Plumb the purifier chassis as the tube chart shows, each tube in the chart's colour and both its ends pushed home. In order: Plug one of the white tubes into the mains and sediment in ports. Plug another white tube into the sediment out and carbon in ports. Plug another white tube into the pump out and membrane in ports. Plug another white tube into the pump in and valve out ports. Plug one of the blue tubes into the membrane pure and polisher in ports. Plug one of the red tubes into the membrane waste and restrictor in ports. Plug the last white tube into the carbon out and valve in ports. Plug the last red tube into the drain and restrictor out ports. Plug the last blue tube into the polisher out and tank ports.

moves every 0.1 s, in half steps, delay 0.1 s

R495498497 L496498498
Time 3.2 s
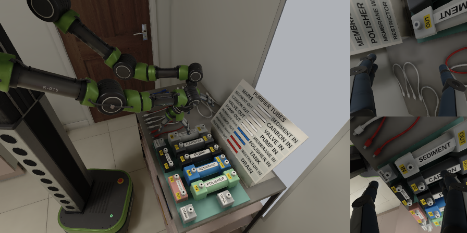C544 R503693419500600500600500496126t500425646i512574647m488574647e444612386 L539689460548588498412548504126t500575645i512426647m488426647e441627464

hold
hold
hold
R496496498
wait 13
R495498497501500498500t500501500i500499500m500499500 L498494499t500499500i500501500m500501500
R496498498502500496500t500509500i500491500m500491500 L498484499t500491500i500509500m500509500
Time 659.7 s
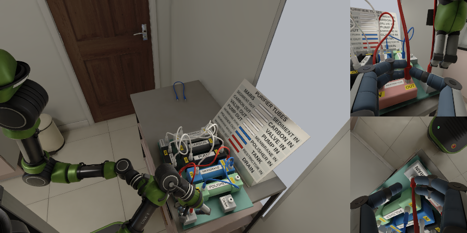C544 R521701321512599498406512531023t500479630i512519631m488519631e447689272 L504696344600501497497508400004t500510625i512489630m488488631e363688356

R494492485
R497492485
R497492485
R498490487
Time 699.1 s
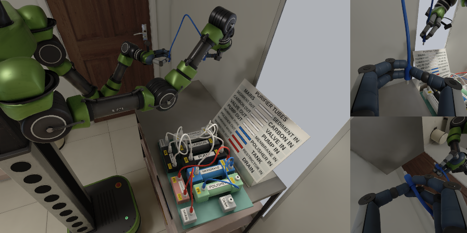C544 R538612463459577549409459488000t500493626i512514632m488498626e489617397 L497623480600500495495504400004t500510625i512490630m488488631e394685466

E368499
E375499
E398500
E434500
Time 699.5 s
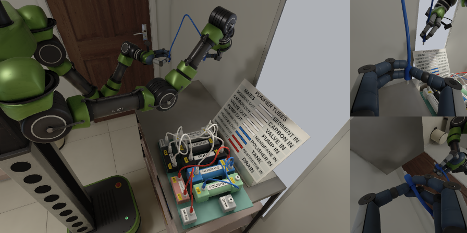C544 R538612463459577549409459488000t500493626i512514632m488498626e489617397 L497623480600500495495504400004t500510625i512490630m488488631e394685466

hold
hold
hold
hold
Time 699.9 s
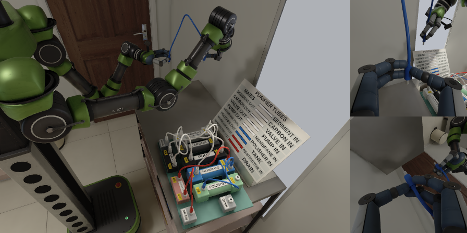C544 R538612463459577549409459488000t500493626i512514632m488498626e489617397 L497623480600500495495504400004t500510625i512490630m488488631e394685466

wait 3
B500498501
B499494503
B497489506
R499498492 B495485509
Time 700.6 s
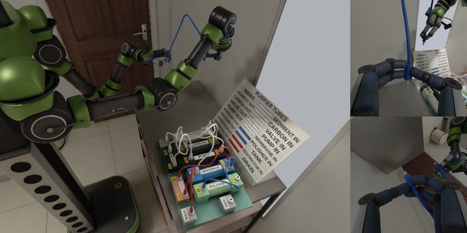C544 R537612464459577549409459488000t500493626i512514632m488498626e489617397 L497623480600500495495504400004t500510625i512490630m488488631e394685466

B494480511
B494474514
B493469517
B492465519
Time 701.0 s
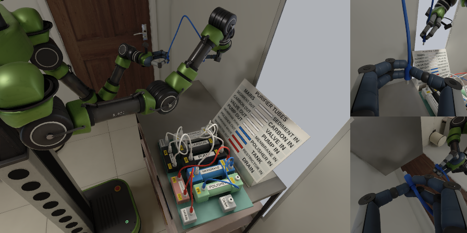C544 R536612459457577547410459484000t500493626i512514632m488498626e491617390 L495623475600500499499504400004t500510625i512490630m488488631e392685455

B490462521
B489458523
B489453526
B488449528
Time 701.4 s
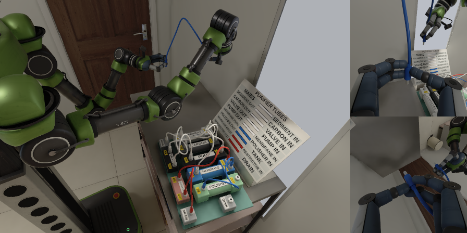C544 R535612453454577544411459478000t500493626i512514632m488498626e494617380 L493623465600500506506504400004t500510625i512490630m488488631e391685438

B487445530
B486442532
B486439534
B486437535
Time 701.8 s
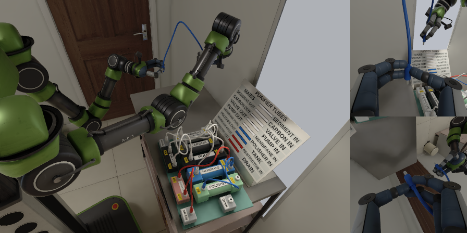C544 R533612444450577540414459470000t500493626i512514632m488498626e499617367 L490623452599500515515504401004t500510625i512490630m488488631e392685415

B485434536
B484432538
B484430539
B484428539
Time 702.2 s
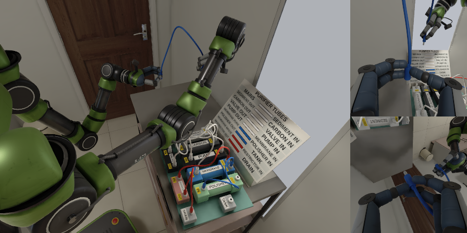C544 R532612433446577534417459461000t500493626i512514632m488498626e507617353 L489623437597500525525504403004t500510625i512490630m488488631e395685389

B483426540
B483425541
B483425541
B483425541
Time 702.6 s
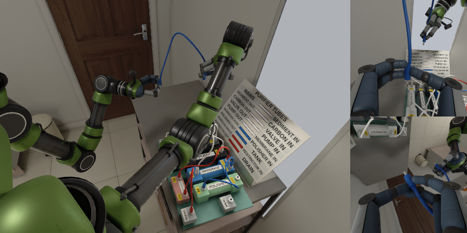C544 R533612420442577528423459452000t500493626i512514632m488498626e518617338 L489623419593500537537504407004t500510625i512490630m488488631e402685360

B483425542
B484425542
B484426541
B483427540
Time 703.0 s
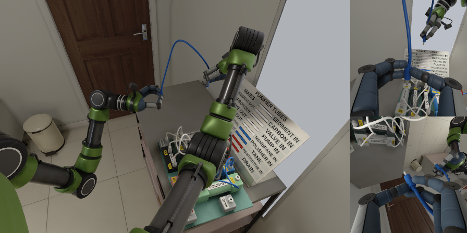C544 R535612408439577520429459442000t500493626i512514632m488498626e530617325 L492623401588500548548504412004t500510625i512490630m488488631e413685333

B483428539
B484429539
B485432538
B485434536
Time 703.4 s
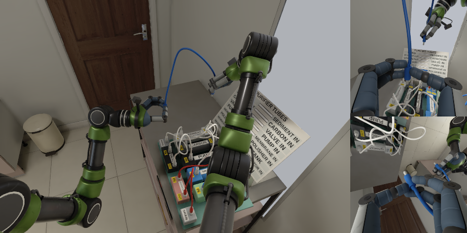C544 R538612398438577514435459435000t500493626i512514632m488498626e540617316 L496623387582500557557504418004t500510625i512490630m488488631e422685313

B485437535
B486439534
B486442532
B487446529
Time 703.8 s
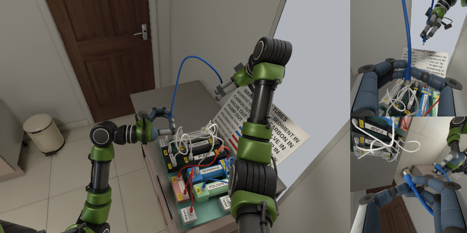C544 R543612387436577507443459428000t500493626i512514632m488498626e555617305 L502623371575500566566504425004t500510625i512490630m488488631e439685287

B488450528
B489453526
B489457524
B491461521
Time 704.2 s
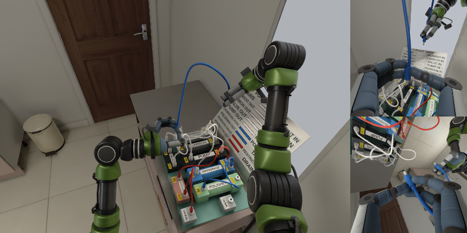C544 R547612380436577502449459424000t500493626i512514632m488498626e565617299 L508623361570500572572504430004t500510625i512490630m488488631e451685272

B492466519
B493470516
B493475514
B495480511
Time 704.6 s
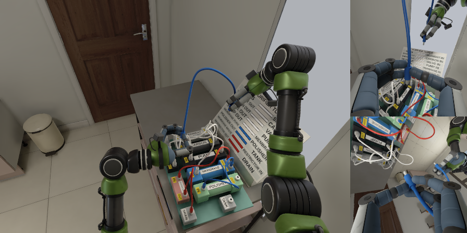C544 R550612375436577498453459421000t500493626i512514632m488498626e572617296 L512623354566500575575505434004t500510625i512490630m488488631e459685264

B496485509
B497490506
B498494503
hold
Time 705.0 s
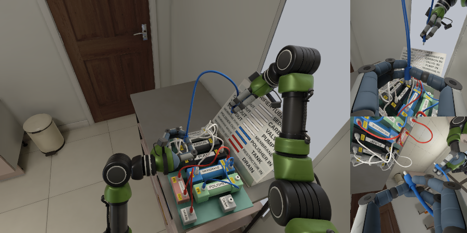C544 R551612373436577497455459420000t500493626i512514632m488498626e574617295 L514623351564500577577505436004t500510625i512490630m488488631e462685260

hold
hold
R506512494 L511498484
R514528489 L529498467
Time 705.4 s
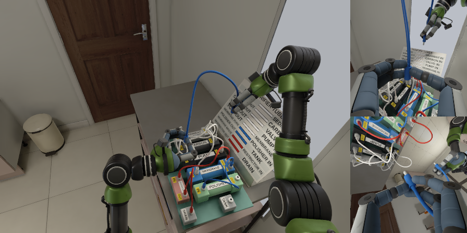C544 R551612373436577497455459420000t500493626i512514632m488498626e575618294 L513623351564500577577504436004t500510625i512490630m488488631e462685260

R525554484499500498500 L553498442
R536574479500500496500 L573498422
R545596473500502496500 L586508404499506503500
R551612472500502496500 L586524397497516507500
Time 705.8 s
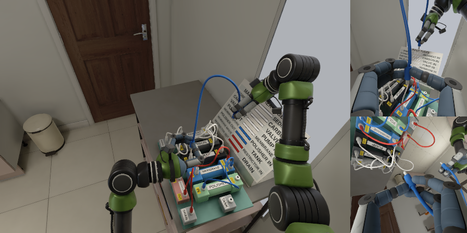C544 R554619372437577496455460420000t500493626i512514632m488498626e576623293 L520623345564500577577504436004t500510625i512490630m488488631e464687256

R553620468500504496500 L570556402495526510500
R553624468498502494500 L553586413495532510500
R550626467498504494500 L541610423497520502500
R549626469498502494500 L540624429500502493500
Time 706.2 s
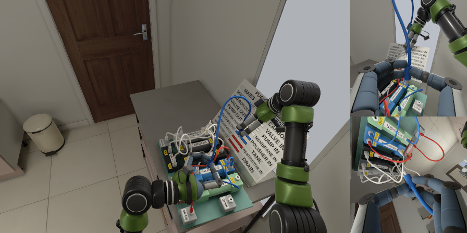C544 R563639367439579497452461421000t500493626i512514632m488498626e580642285 L533632328573505568568506427004t500510625i512490630m488488631e465690241

R546628468501504494500 L549630442502490489500
R543628467501502494500 L558634460502484492500
R538630471501504494500 L568634484501486497500
R533632477 L575634506500488500500
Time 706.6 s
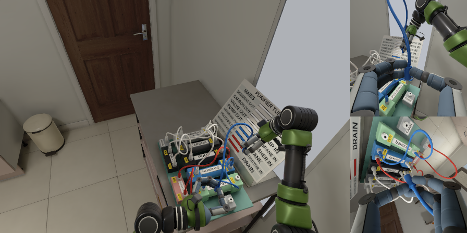C544 R571660362441581498450462422000t500493626i512514632m488498626e582655276 L541652320570501571571503430004t500510625i512490630m488488631e458691221

R522630483 L576634522499488503500
R514622489 L574632530499486503500
R505606492 L567626526499476503500
R501588494 L556616516503466501500
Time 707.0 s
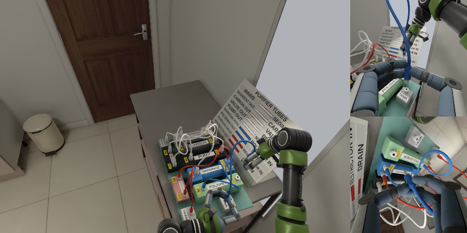C544 R574680360442582499449463423000t500493626i512514632m488498626e582663269 L553673324565502576576504435004t500510625i512490630m488488631e458691222

R500570496 L538604507503468501500
R499554498 L519590500502476499500
R499540498 L506570498
R499530498 L502552499
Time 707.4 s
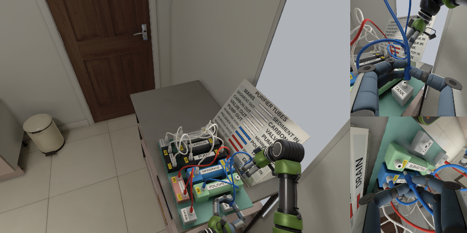C544 R574691360442582499449463423000t500493626i512514632m488498626e581666266 L558690326552501585585504448004t500510625i512490630m488488631e457691222

R499520498 L499532498
R499512498
L499506498
hold
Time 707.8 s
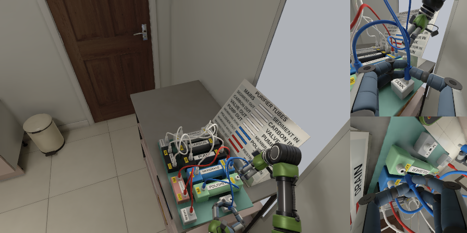C544 R574695360442582499449463423000t500493626i512514632m488498626e581666265 L558695326551501586586504449004t500510625i512490630m488488631e457691222

hold
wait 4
R496496498
hold
hold
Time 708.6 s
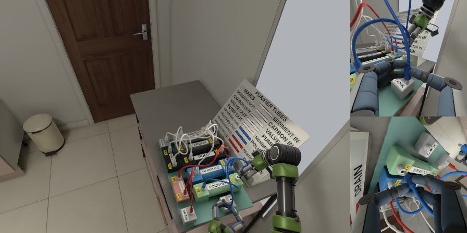C544 R574695360442582499449463423000t500493626i512514632m488498626e581666265 L558695326551501586586504449004t500510625i512490630m488488631e457691222

R499498498
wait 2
R496502505
R492504510
R492504510
hold
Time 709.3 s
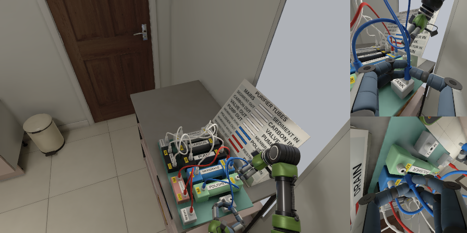C544 R574695361442582499449463423000t500493626i512514632m488498626e581666266 L558695326551501586586504449004t500510625i512490630m488488631e457691222

hold
hold
hold
R497500499
R496504500
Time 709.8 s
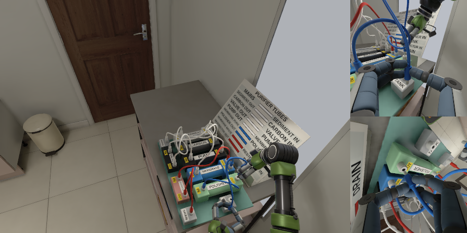C544 R573696361442582499449463423000t500493626i512514632m488498626e581665266 L558695326551501586586504449004t500510625i512490630m488488631e457691222

R493510500
R494514499
R496518498
R499518498
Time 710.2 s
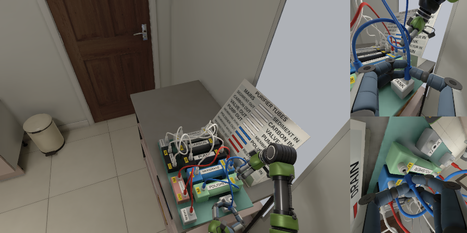C544 R572697362442582499449463423000t500493626i512515632m488498626e580666266 L558695326551501586586504449004t500510625i512490630m488488631e457691222

R499518498
R499514498
R498510497
hold
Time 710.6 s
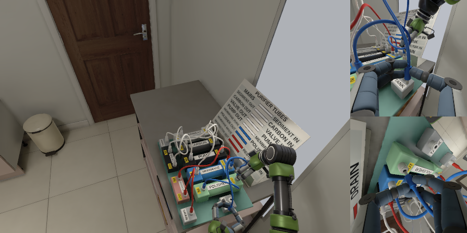C544 R572698362443582499449463422000t500494626i512515632m488498625e580665266 L558695326551501586586504449004t500510625i512490630m488488631e457691223

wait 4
R498508497
hold
hold
R498500497
R501492497
R501490497
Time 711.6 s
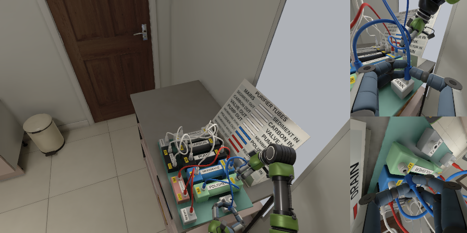C544 R572698362443582499449463423000t500494626i512515632m488498625e580665266 L558695326551501586586504449004t500510625i512490630m488488631e457691223

R502490496
R502492496
hold
hold
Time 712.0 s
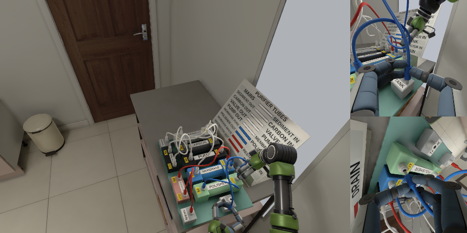C544 R573697362443582499449463423000t500494626i512515632m488498625e580665266 L558695326551501586586504449004t500510625i512490630m488488631e457691222

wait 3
R501502497
R502506496
R502510496
R501514497
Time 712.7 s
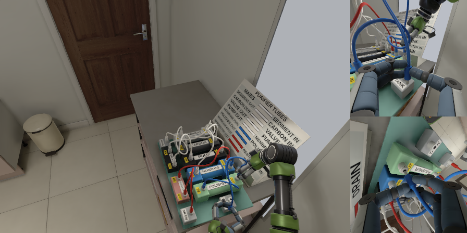C544 R573697362443582499449463423000t500494626i512515632m488498625e581666266 L558695326551501586586504449004t500510625i512490630m488488631e457691222

R499516498
R499518498
R498516497
hold
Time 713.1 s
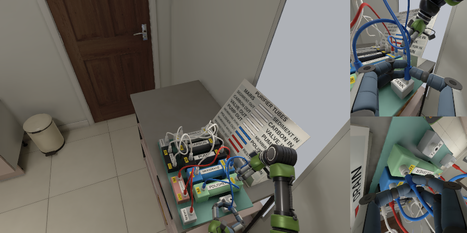C544 R574699362443582499449463423000t500495625i512515633m488498625e581666266 L558695326551501586586504449004t500510625i512490630m488488631e457691222

R496506498
hold
R496506498
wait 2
R497504499t500516488i500476485m500494496
R499500498t500505496i500486491m500504500
R499498498t500491503i500499496m500516504
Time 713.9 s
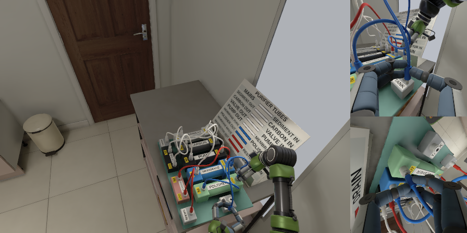C544 R574700362443582499449463423000t500495625i512515633m488498625e581666266 L558695326551501586586504449004t500510625i512490630m488488631e457691223

R499496498502500499500t500485505i500503498m500519505
R499494498503500493500i500504498m500521506
R501492497505502485500m500519505
R498484494506502472500m500517505
